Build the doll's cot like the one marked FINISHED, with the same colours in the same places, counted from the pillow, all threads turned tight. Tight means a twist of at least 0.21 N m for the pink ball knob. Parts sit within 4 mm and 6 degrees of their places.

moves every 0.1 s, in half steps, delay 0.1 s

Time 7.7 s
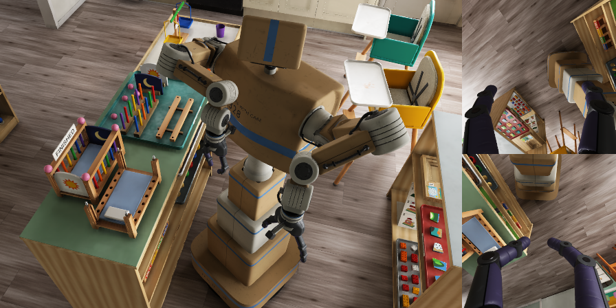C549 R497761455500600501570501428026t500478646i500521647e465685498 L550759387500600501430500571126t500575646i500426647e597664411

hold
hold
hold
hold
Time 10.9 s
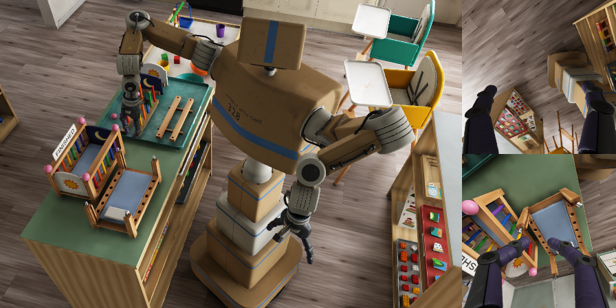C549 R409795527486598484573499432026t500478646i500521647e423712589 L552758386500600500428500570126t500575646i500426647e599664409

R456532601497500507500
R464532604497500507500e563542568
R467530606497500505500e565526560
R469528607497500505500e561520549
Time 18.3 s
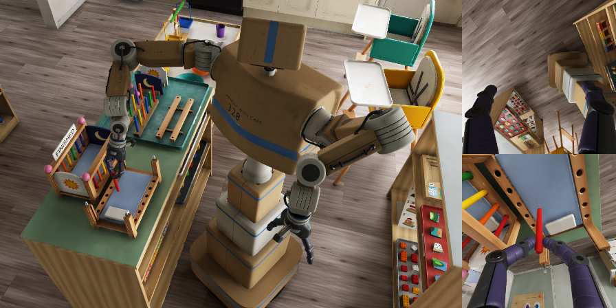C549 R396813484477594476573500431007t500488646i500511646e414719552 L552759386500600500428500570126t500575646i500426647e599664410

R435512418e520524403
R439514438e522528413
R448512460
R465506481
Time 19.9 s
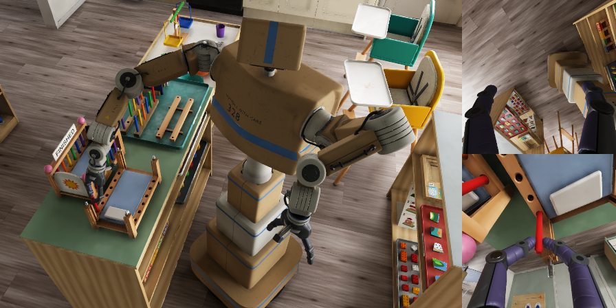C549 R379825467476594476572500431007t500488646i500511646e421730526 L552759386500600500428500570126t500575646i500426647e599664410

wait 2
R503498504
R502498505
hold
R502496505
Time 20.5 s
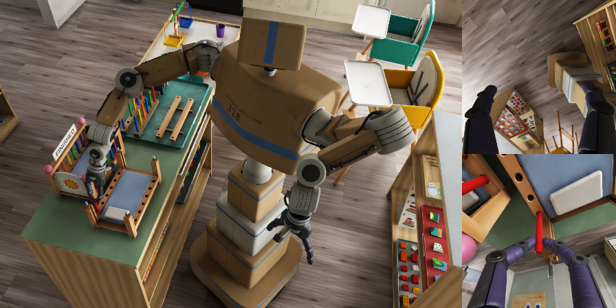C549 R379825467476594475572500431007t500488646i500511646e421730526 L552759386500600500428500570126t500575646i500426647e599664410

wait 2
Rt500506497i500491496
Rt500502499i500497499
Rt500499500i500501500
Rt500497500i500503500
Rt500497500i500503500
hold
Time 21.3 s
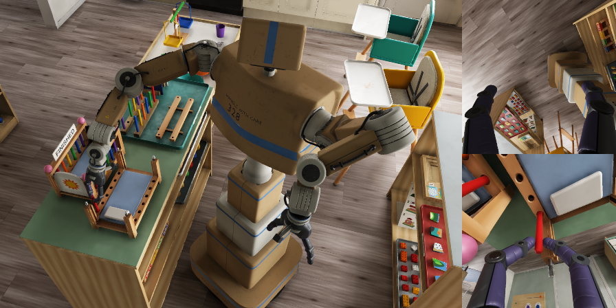C549 R379825468476594475572500431011t500486646i500513647e421730526 L552759386500600500428500570126t500575646i500426647e599664410

Rt500498500
Rt500499500i500501500
R503494504t500495500i500506500
R503474504t500495500
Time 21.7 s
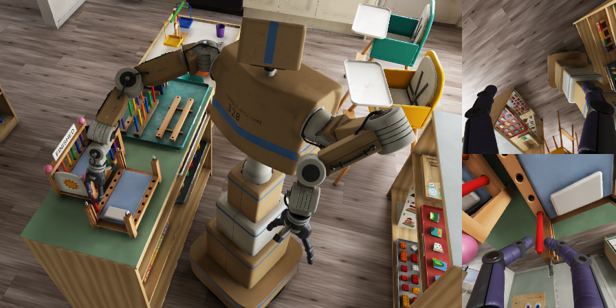C549 R379825468476594476572500431015t500483646i500515646e421730526 L552759386500600500428500570126t500575646i500426647e599664410

R503448504
R504424511500504500500
R508414526500508500500
R516432561501520498500
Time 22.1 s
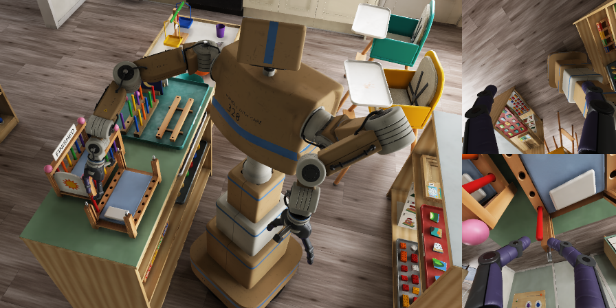C549 R380816468475594476571501430025t500479646i500521647e419724529 L552759385500600500428500570126t500575646i500426647e599664410

R522458594501532498500e482464580 Le494502495
R525480616500538500500
R527492619500540500500
R527498619501540498500
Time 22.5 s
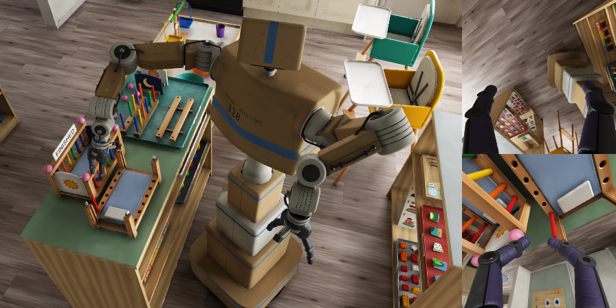C549 R383806484471594480557500418026t500478646i500521647e415716546 L552759386500600500428500570126t500575646i500426647e599664409

R526500618501540498500
R526504618501540498500
R526508614501540498500
R528510618501542498500e515504571
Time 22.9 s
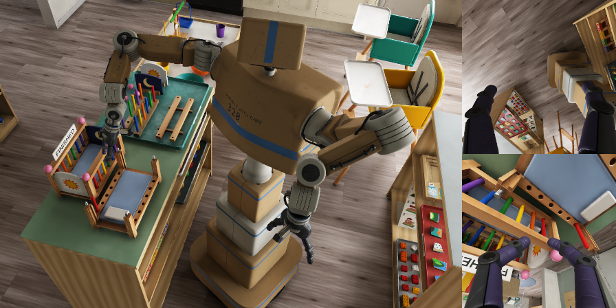C549 R388807509467594489532500405026t500478646i500521647e415717565 L552759386500600500428500570126t500575646i500426647e599664409

R527510615502540501500
R526510617502540501500
R526510614501540498500
R526510617501542498500
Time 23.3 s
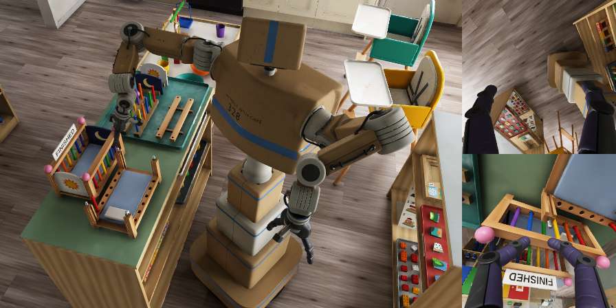C549 R393809532465594499504500400026t500478646i500521647e419719581 L552758386500600500428500570126t500575646i500426647e599664409

R526512617500540500500
R526512614502538501500
R525512616502540501500
R526512614500540500500
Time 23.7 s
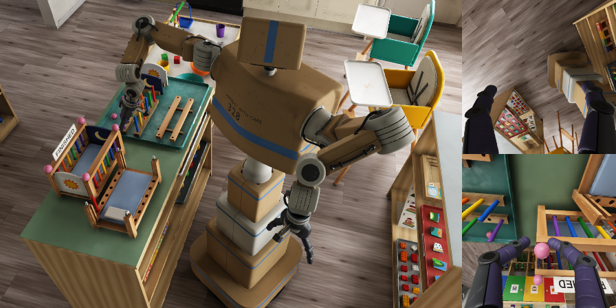C549 R398812557467594508475500403026t500478646i500521647e429721597 L552758386500600500428500570126t500575646i500426647e599664409

R527512615500540500500
R526510612500540500500
R525510616503540499500
R523510615502540501500e563504543
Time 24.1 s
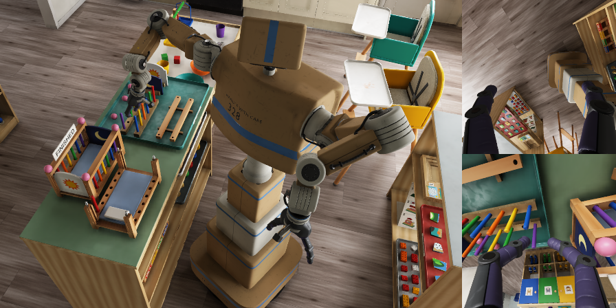C549 R402815580471594517449500414026t500478646i500521647e442723611 L552758386500600500428500570126t500575646i500426647e599664409

R525512616502540501500e563506539
R527512615500540500500e561504531
R526510612500538500500e552498525
R526510614502540501500e546502520
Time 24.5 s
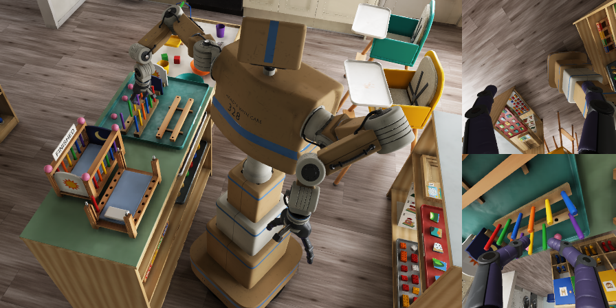C549 R407818604477594525427500432026t500478646i500521647e455723619 L552758386500600500428500570126t500575646i500426647e599664409

R526510614502540501500
R525510611500538500500
R524510609500536500500
R520506585502530501500
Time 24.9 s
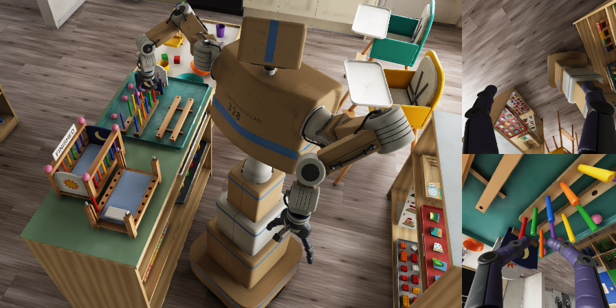C549 R412821628485594530411501455026t500478646i500521647e463724623 L552758386500600500428500570126t500575646i500426647e598664409

R514502555501520503500
R509500528
hold
hold
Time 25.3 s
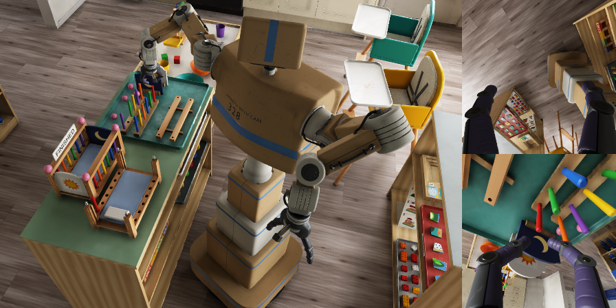C549 R414822641489594532405500469026t500478646i500521647e465724623 L552758386500600500428500570126t500575646i500426647e598664409

hold
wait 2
R504498497
hold
hold
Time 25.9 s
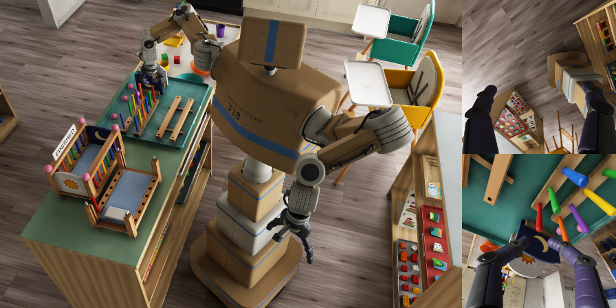C549 R414822641489594532405500469026t500478646i500521647e465724623 L552758386500600500428500570126t500575646i500426647e598664409

R503496499
hold
R503498499t500504500i500496500
R504512497t500504499i500495499
R504526495t500503500i500497500
R504538497t500503499i500496499e486524493
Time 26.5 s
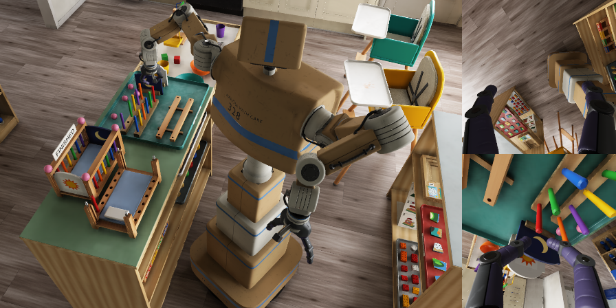C549 R414824640489594532405500469021t500481646i500518646e465724623 L552758386500600500428500570126t500575646i500426647e598664409

R503540499500502500500t500499500i500501500e490530493
R503530499t500500501i500500501e492522494
R503516499500500500500t500504501i500497501
R504504500t500505500
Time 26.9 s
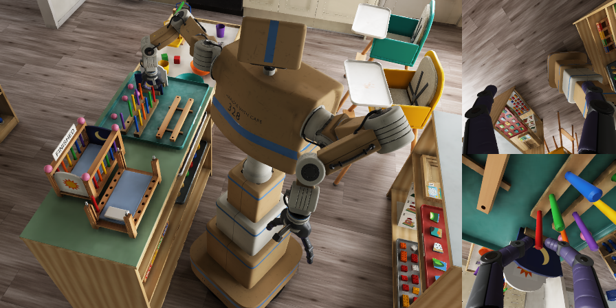C549 R414832640490594532405500470018t500482646i500517646e462729622 L552758386500600500428500570126t500575646i500426647e598664409

R503500499t500506500i500494500
Rt500506500i500494500
Rt500506500i500494500
Rt500503498i500495497
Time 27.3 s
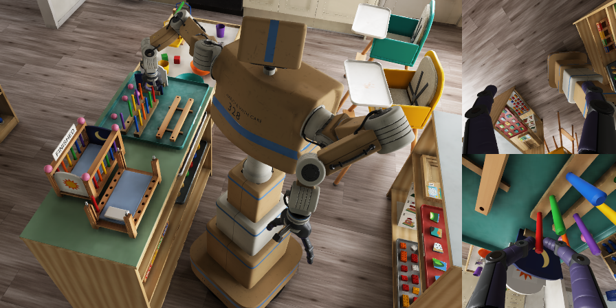C549 R414833640490594533405500469009t500488647i500513647e462730622 L552758386500600500428500570126t500575646i500426647e598664409

R504498500t500505497i500489495
Rt500507495i500486493
Rt500508496i500488495
R502494501t500509496i500487495
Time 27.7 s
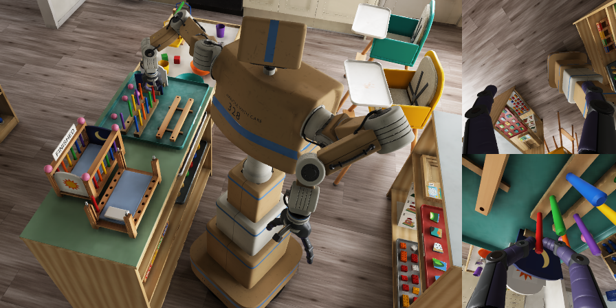C549 R415833640490594533405500469007t500488646i500512647e462730622 L552758386500600500428500570126t500575646i500426647e598664409

R502478501
R504458500
R504428500
R503404499
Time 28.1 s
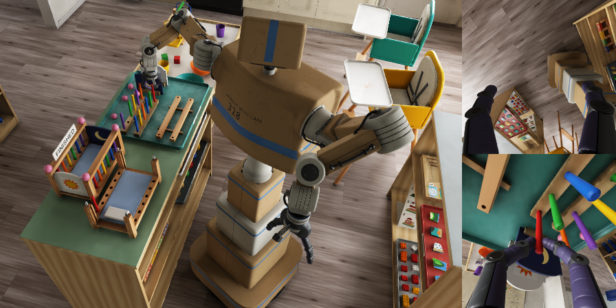C549 R415829640490594532405500469007t500488646i500512647e463728622 L552758386501600500428500570126t500575646i500426647e598664409

R503388499
R502390492500498500500
R499404469500490500500e509438500
R497426441502482501500e491428491
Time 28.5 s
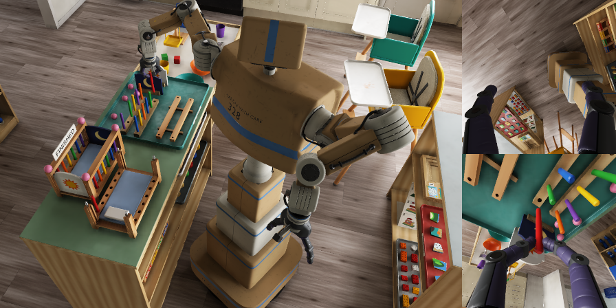C549 R415809639489594532405500469007t500488646i500512647e468718625 L552758386501600500428500570126t500575646i500426647e598664409

R495462413501474498500e476444486
R493490393501468498500
R492508386500464500500
R492510387500464500500e452504484
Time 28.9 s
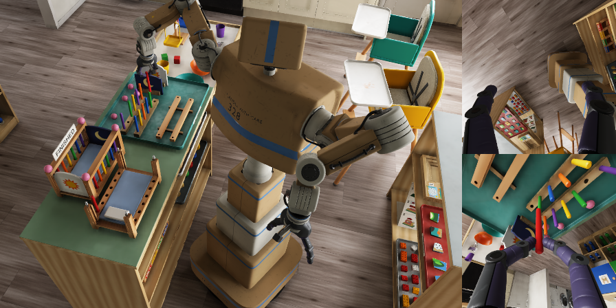C549 R413800623484594531412501453007t500488646i500512647e465707622 L552759386501600500428500570126t500575646i500426647e598664409

R491512389498466499500e440500476
R492512390498466499500e433504468
R492512390498466499500e429510462
R492510390500466500500e429524459
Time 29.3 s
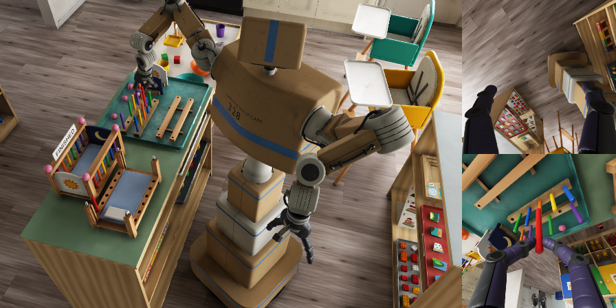C549 R411803600477594526426501433007t500488646i500512647e453708618 L552759386500600500428500570126t500575646i500426647e598664409

R493510388500464500500e428542455
R493510395498466499500
R494506420498474499500
R497502450499484502500
